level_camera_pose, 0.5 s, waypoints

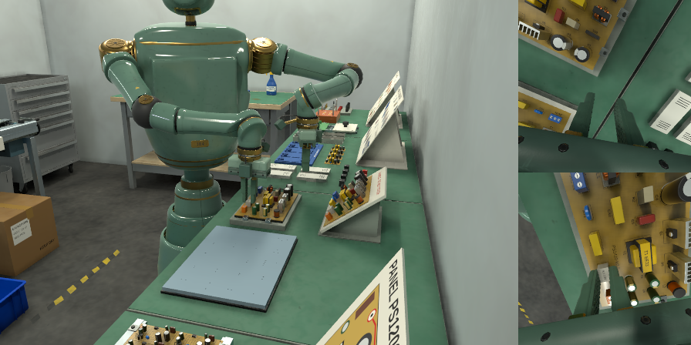R -30 457 1113, -2 100 1, 96 2 -28, 14. L 142 400 1238, -1 100 0, 4 0 100, 28. Base. Camera 1306, 0 32 95, 100 0 0
R493614528498600501596502472014 L535600559499600500504500600028 B500500500

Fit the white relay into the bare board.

R493615528498600501596502471046 L536600559499600500504500600068
